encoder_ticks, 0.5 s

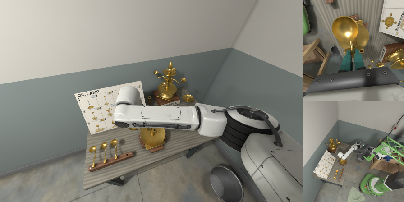R joints 6 73 -97 99 65 -102 155, 787 279 212, 15 -26 -95, 87 49 0, 13. Torso joints 528. Base. Head 10 47. Camera 521 210 689, 67 12 -73, 18 -98 0
2114,2875,940,3176,2782,893,3814,13,528,0,0,2048,2167,2586

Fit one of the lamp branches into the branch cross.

2114,2872,936,3172,2776,899,3810,0,528,0,0,2048,2167,2586
